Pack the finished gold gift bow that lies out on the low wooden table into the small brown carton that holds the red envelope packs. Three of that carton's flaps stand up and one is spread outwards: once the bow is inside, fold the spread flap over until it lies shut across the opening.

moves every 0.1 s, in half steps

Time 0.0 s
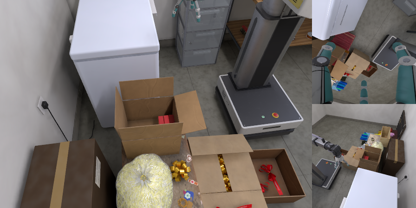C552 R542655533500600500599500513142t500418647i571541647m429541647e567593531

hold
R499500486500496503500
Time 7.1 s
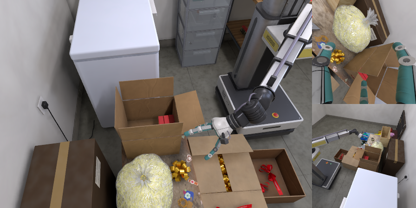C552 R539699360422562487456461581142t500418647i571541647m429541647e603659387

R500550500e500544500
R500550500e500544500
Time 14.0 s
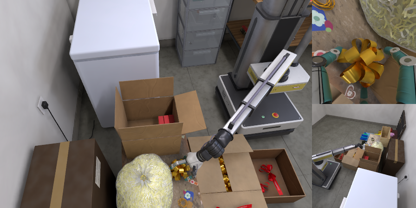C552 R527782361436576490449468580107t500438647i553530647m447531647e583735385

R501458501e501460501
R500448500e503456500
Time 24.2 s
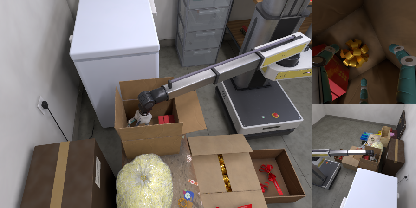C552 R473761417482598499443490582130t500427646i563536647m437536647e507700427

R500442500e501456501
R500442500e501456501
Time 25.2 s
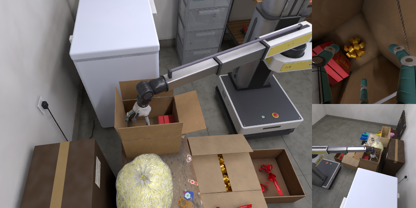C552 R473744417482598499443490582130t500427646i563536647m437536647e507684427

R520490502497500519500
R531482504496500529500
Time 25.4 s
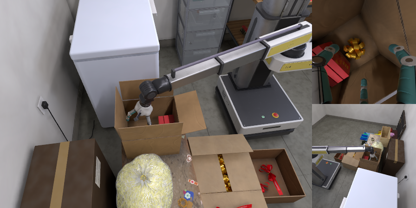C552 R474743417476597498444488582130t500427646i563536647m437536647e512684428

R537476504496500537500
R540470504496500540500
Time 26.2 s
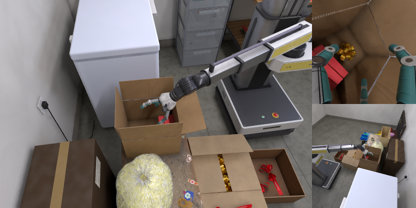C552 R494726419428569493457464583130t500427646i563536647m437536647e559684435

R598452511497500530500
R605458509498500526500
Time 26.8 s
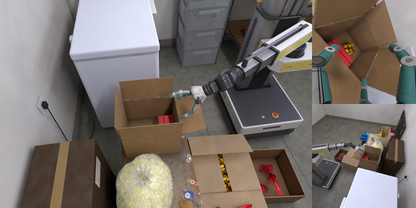C552 R527715422414551491466457584130t500427646i563536647m437536647e600684442

R611496512500500503500
R611502512501500499500
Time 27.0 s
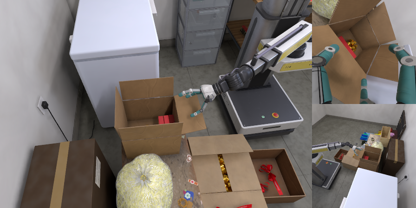C552 R539714424414550491466457584130t500427646i563536647m437536647e612684444

R607512510501500493500
R585530510502500483500
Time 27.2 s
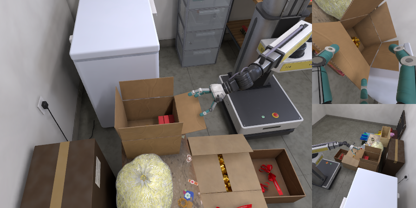C552 R551715425415552491466457583130t500427646i563536647m437536647e622684446

R558548507503500470500
R520560502504500463500
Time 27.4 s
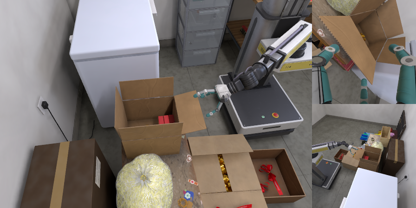C552 R558720426420560492462460583130t500427646i563536647m437536647e626684447

R491558498504500463500
R467544495503500470500
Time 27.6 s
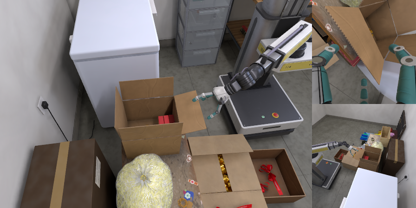C552 R558727426429570493456464583130t500427646i563536647m437536647e620684446

R459530495500500479500
R470516497501500487500
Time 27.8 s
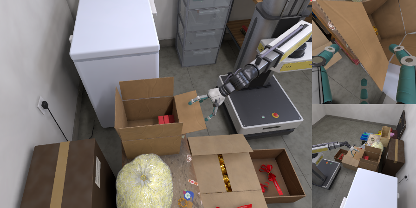C552 R553730425435576493454468582130t500427646i563536647m437536647e613684445

hold
R500500500500500500500
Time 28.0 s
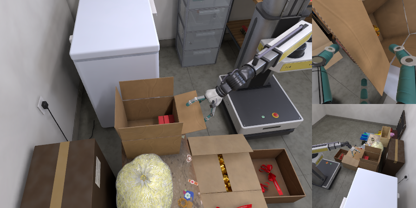C552 R552731425437577493453468582130t500427646i563536647m437536647e611684444

hold
R496498502
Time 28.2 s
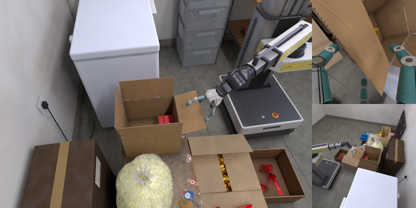C552 R552731425436577493453468582130t500427646i563536647m437536647e611684444

R477496498500500503500
R456492495500500506500
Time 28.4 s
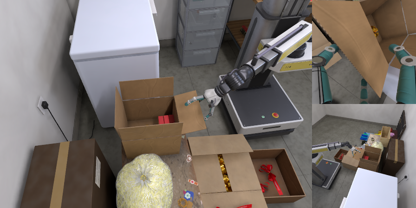C552 R549730425435576493453468582130t500427646i563536647m437536647e610684444

R447478493498500517500
R449460494497500527500
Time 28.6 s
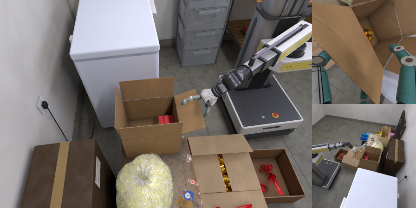C552 R543727424430571493456465583130t500427646i563536647m437536647e606684443

R453448495496500534500
R453442495497500536500
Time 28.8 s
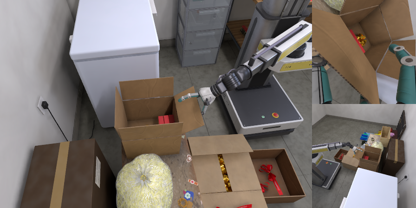C552 R538722424422562492461461583130t500427646i563536647m437536647e606684443

R450446495497500533500
R442452493497500527500m499500500
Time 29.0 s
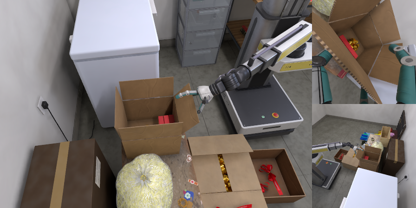C552 R532716423415553491465457584130t500427646i563536647m437536646e605684443

R429466492498500520500
R423480492498500511500
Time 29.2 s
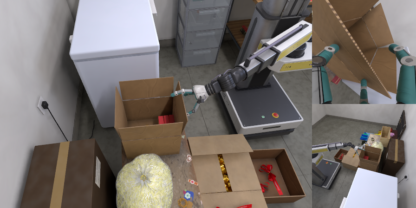C552 R524713422412547491468456584131t500427646i563536647m435536646e600684442

R420496493500500503500m501500500
R422508491501500496500
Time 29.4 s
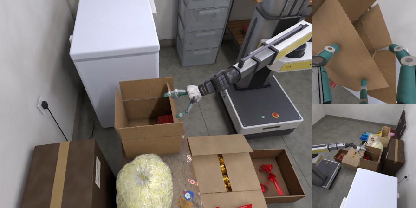C552 R516713421412548491468456584131t500427646i563536647m436536646e592684441

R423522492502500489500m502501500
R427532494501500482500
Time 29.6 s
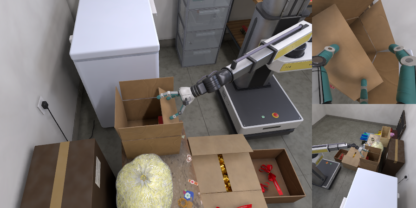C552 R508716420415552492466457584130t500427646i563536647m437537646e583684439

R433542493502498474500
R440548494503498470500m501500501
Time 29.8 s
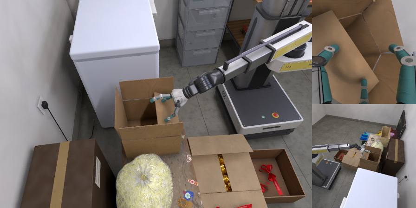C552 R501721420421560492461460583130t500427646i563536647m437537646e573684438

R456542495503500473500
R469532496503500479500
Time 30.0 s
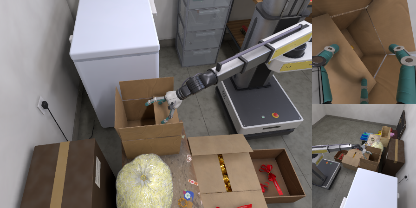C552 R496725419427567493458463583130t500427646i563536647m437537647e565684436

R483522498501500484500m500499500
R490518499501500487500
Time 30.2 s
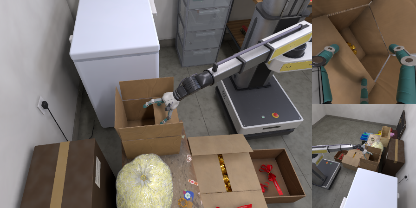C552 R495727419430571493456465583130t500427646i563536647m438537647e560684435

R497512500502500491500
R497508500500500494500m499500500
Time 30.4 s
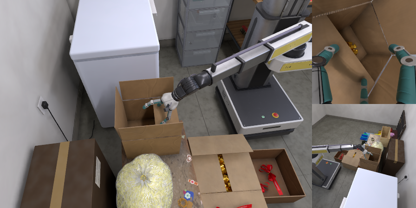C552 R495729419432573493455466582130t500427646i563536647m438537647e558684435

R500504500500500497500
hold
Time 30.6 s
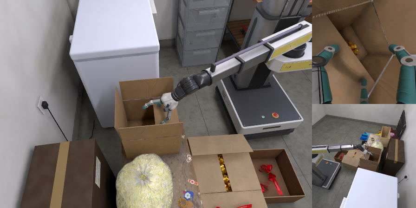C552 R495729419433574493454466582130t500427646i563536647m437537647e558684435

Rm499500499
hold
R501498501t500498500i502501500m498501500
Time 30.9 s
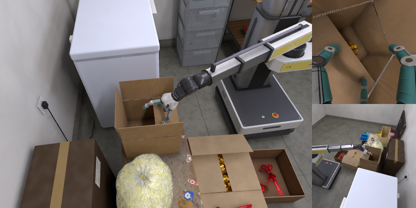C552 R495729419433574493454466582130t500427646i563536647m437537646e558684435

R510486501499500510500t500494500i505503500m495503500
R520472502498500520500t500492500i507504500m493504500
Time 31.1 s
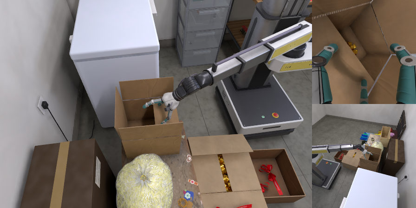C552 R496727419430571493456464582139t500423646i567539647m433539646e559684435

R537458504497500527500t500494500i505503500
R553450505496500531500
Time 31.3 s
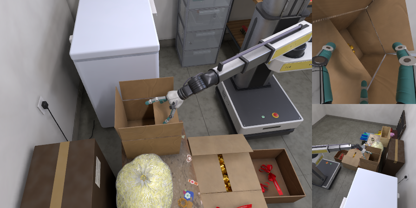C552 R500722420423563492460461583142t500418646i571541647m429541646e567684436

R575452506497500530500
R593462511498500523500
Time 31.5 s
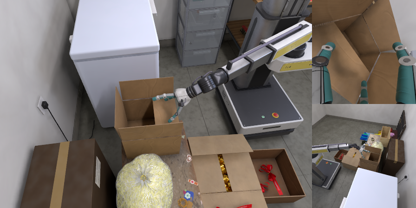C552 R508717420417555492464458583142t500418646i571541647m429541646e578684438

R604476511498500514500
R605488512499500507500
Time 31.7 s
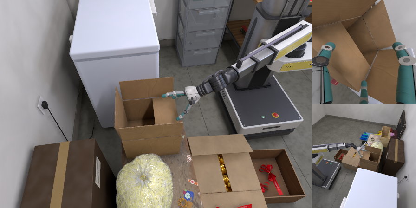C552 R520715422415551491466457584142t500418646i571541647m429541646e590684440

R607494510
R603496512500500503500
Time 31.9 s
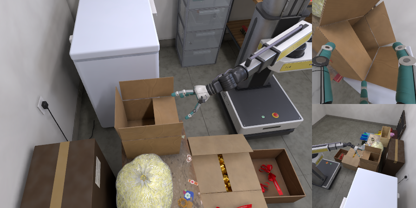C552 R531714423414550491466457584142t500418646i571541647m429541646e601684442

R584498509
R560500506
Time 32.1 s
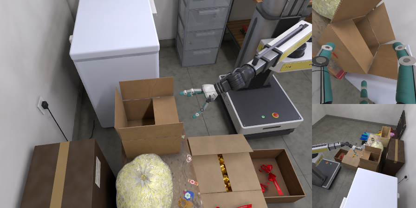C552 R540714424414550491466456584142t500418646i571541647m429541646e611684444

R530500503
R510500501
